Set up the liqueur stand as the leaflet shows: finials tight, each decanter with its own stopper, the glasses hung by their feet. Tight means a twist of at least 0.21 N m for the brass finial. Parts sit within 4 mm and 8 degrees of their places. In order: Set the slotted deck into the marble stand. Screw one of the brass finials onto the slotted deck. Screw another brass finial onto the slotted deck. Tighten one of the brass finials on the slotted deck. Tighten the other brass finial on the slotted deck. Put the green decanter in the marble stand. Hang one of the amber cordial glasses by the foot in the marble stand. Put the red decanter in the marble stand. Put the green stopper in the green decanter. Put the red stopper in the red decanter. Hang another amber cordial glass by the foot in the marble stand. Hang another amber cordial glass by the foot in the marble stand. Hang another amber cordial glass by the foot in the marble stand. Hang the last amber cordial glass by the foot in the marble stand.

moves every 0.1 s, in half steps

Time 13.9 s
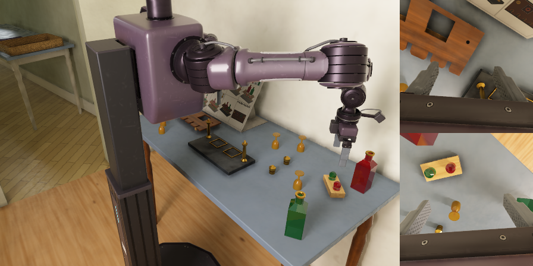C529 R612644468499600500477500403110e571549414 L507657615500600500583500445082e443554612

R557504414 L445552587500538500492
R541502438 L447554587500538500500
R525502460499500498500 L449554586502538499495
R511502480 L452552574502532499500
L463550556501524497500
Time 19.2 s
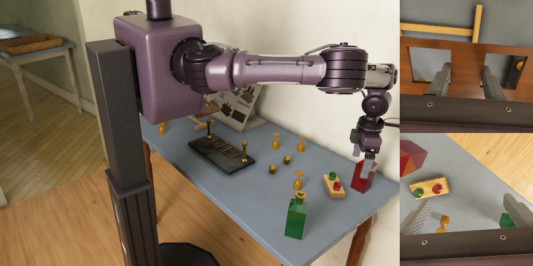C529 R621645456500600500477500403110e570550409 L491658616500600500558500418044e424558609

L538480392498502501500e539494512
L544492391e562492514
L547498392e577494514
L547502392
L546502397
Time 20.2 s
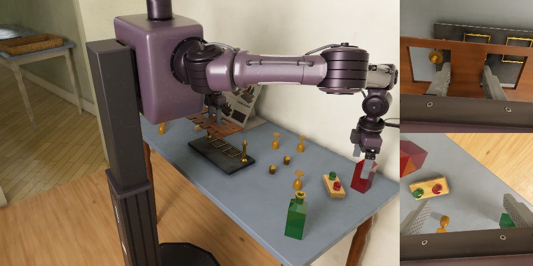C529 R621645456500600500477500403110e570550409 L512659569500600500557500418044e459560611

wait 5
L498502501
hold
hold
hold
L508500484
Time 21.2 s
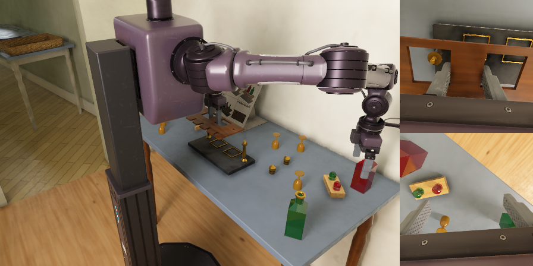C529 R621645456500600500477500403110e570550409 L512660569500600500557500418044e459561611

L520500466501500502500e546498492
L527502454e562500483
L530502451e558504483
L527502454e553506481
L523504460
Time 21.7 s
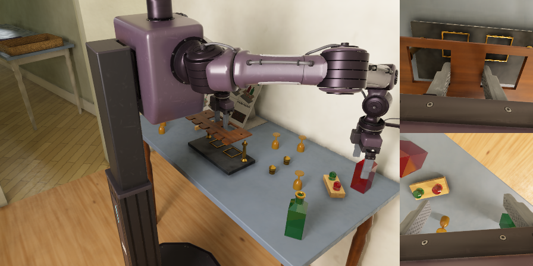C529 R621645456500600500477500403110e570550409 L519660559499600500557500418044e474561606

L515508474
L505512487
L500510496
hold
hold
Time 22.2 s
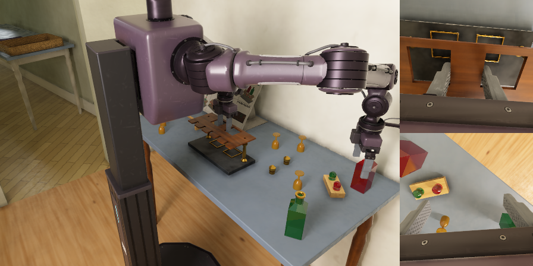C529 R621645456500600500477500403110e570550409 L522662554499600500557500418044e478563604

hold
hold
L498504501500498500500
L498508501
L498510501
L498512501
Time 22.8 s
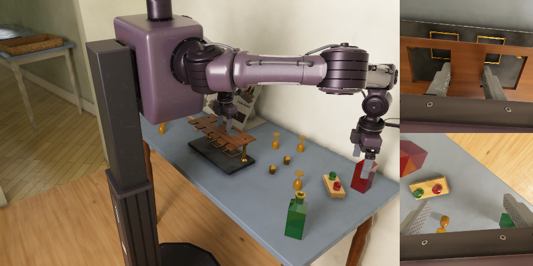C529 R621645456500600500477500403110e570550409 L522663554499600500558500418044e479564604

L496512500
L496512500
L497512499
L500510500
L500510500
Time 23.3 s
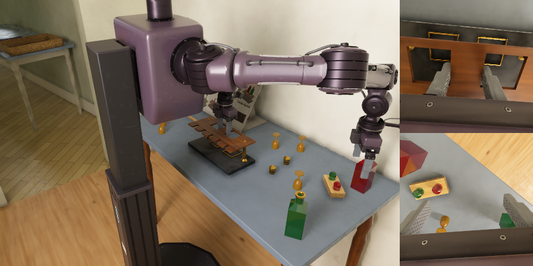C529 R621645456500600500477500403110e570550409 L522666554499600500558500418044e479565604

L497508499
L497504499
hold
hold
L498502501500500500517
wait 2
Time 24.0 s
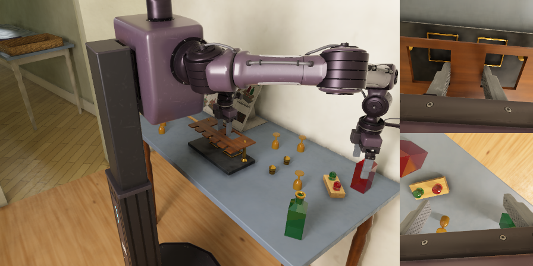C529 R621645456500600500477500403110e570550409 L522667554500600500558500418050e479566604

hold
L497502499
hold
L497490499
L498468501
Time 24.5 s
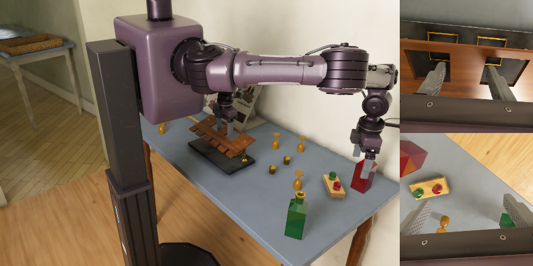C529 R621645456500600500477500403110e570550409 L522665554499600500558500418061e479566604

L507456486500490500500
L526456459500476500497e543478478
L545468432501462502500e574480459
L560484415503450501500e593480438
L564496404502446499493e594498423
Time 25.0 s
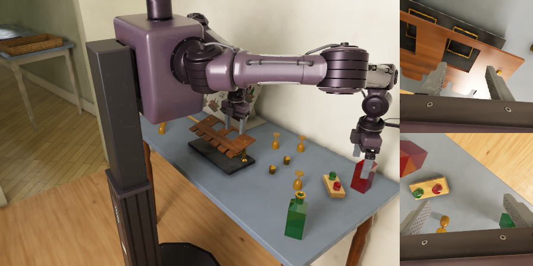C529 R621645456500600500477500403110e570550409 L534657538499600500581501441054e493560596

L566500402500444500500e586500415
L567508405500442500496e579500407
L575518415501444497500e564512409
Re502496504 L581534428499448498500
L583554451499452498500
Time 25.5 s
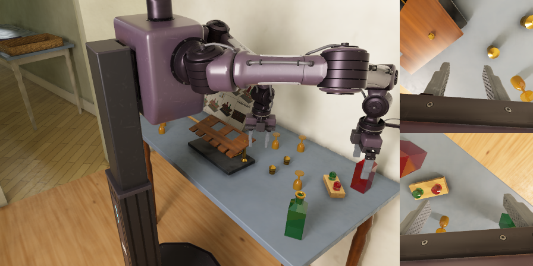C529 R621645455500600500477500403110e570550409 L552661516499600500599501485050e513564571

L577566471499460498497
L561570486499470498500
L543560493501482497500
L520546501501492497500
L503530503
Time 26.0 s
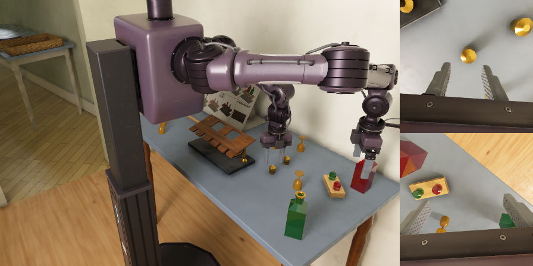C529 R621645455500600500477500403110e570549409 L568677511500600500599500510047e517575553

L498514505
hold
L498502501500500500500
hold
hold
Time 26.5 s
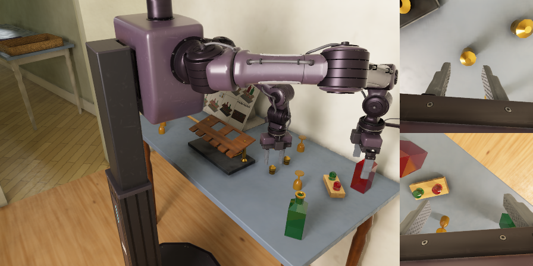C529 R621645455500600500477500403110e570549409 L568678512500600500599500510047e517576553

L497522510
L500542515
L499546509
L499538503
L496522502
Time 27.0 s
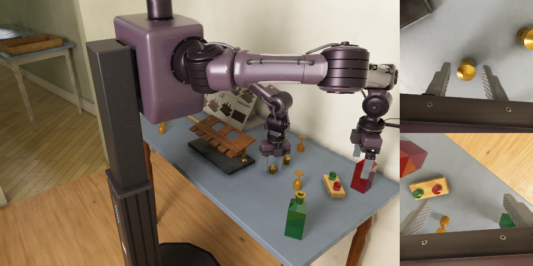C529 R621645456500600500477500403110e570549409 L568688514499600500599500510047e516581550

L496508502
hold
L498502501500500500460
L498502501500500500460
L497502499500500500460
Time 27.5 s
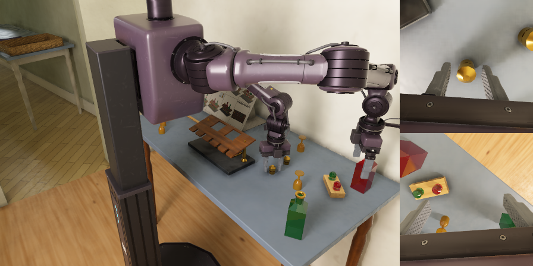C529 R621645456500600500477500403110e570549409 L568688514500600500599500510046e516582549

hold
L498500501500500500460
hold
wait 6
L496500502
hold
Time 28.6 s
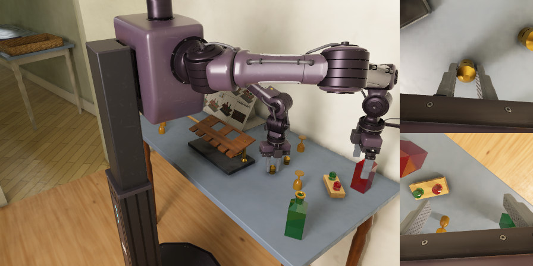C529 R621645456500600500477500403110e570549409 L568688514499600500599501510027e516582549

hold
hold
L496478506499498498500
L493454514499494498500
L488434533500484500500
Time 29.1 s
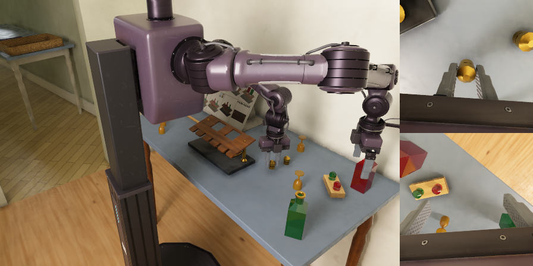C529 R621645455500600500477500403110e570549409 L567682516500600500599500514027e516579554

L482420551501476502500
L478410563501468502500e481450581
L472410570501464502500e473452582
L463418578500458500500e467442583
L452428583500452500500e456424583
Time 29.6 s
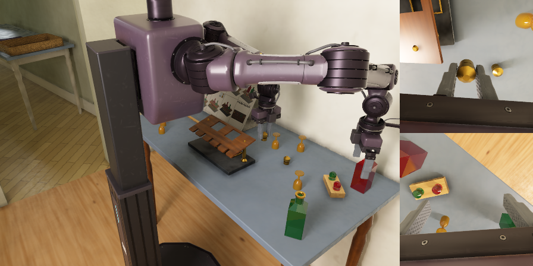C529 R621645456500600500477500403110e570550409 L560658534501600500588499547027e509565577

L433448584499446503500e447426580
L418470585499440503500e429454581
L411486582499438503500e417486582
L406498582501438502500e407504575
L405502580501438502500e402504566
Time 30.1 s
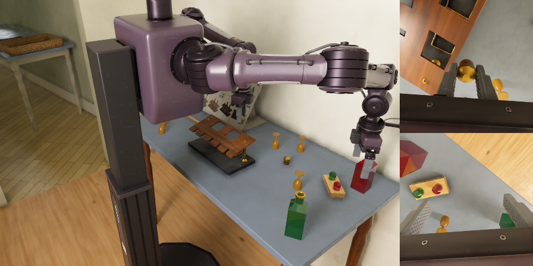C529 R621645456500600500477500403110e570550409 L537652557500600500549500587027e488555599

L406502577501438502500e396504558
L406502577500436500500e387504551
L408506577500438500500e382506540
L418508568498446501500e394506526
L430512557499456503500e413506514
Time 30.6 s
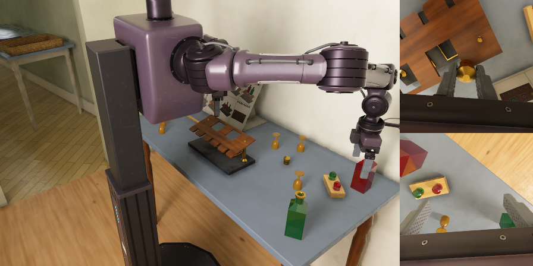C529 R621645456500600500477500403110e570549409 L515652576500600499498501600027e456557611

L454520536501470502500e448510504
L479524517502484499500e477506503
L492516506
L498506501500500500500
hold
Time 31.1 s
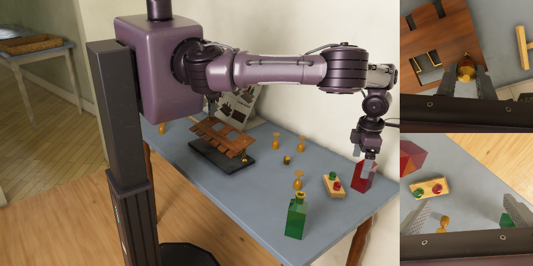C529 R621645456500600500477500403110e570550409 L509657581500600499483501599027e449558612

hold
hold
hold
L499500498
hold
L499502498
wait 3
L496500500
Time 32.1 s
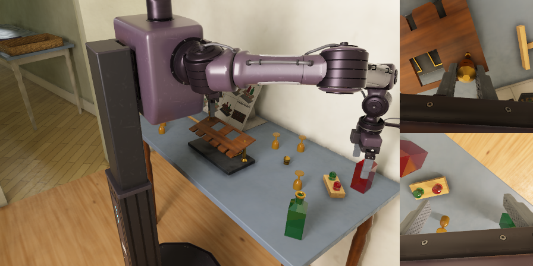C529 R621645456500600500477500403110e570550409 L509657581500600499483501599027e449558612

L491500499
L488502498
L487502499
L487502499
L488502498
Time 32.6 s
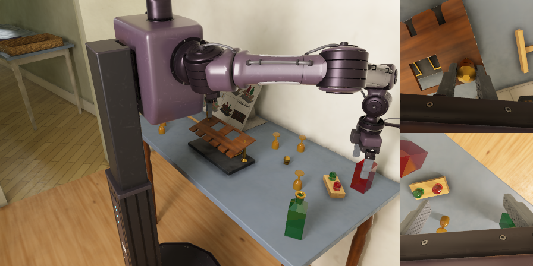C529 R621645456500600500477500403110e570550409 L506657580500600499483501599027e447558612

L490504497
L495508498
L497508499
L497508499
L497508499
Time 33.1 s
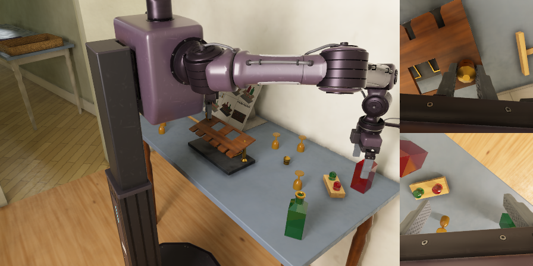C529 R621645456500600500477500403110e570550409 L505659580500600499483501599027e446559612

L498508501
L500506500
hold
hold
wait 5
R489508520500486500495
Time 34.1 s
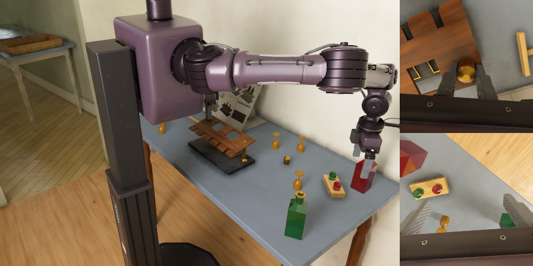C529 R621645456500600500477500403110e570550409 L505659580500600499483501599027e447559612

R477518544500468500486
R465528568500450500500
R457534585500436500476
R451538596500428500500
R449542603502424499489e519504577
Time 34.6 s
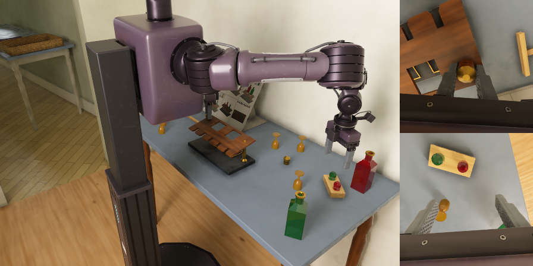C529 R610653478500600500534500406079e574551421 L505659580500600499483501599027e447559612

R446544606502422499500
R446542606500422500490
R448542604500422500500
R450540605502422499489
R448542604502422499500
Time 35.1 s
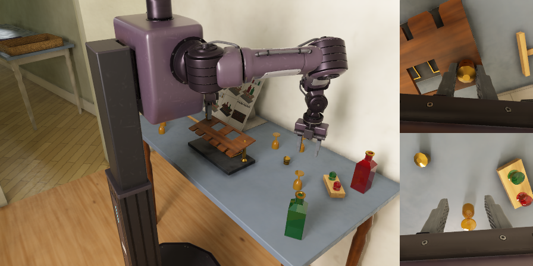C529 R597664505500600500586500449054e576555446 L505659580500600499483501599027e447559612

R449542603502424499493
R456544592500434500500e475536592
R464546575500446500500
R477542544502466499500
R490534517502486499500
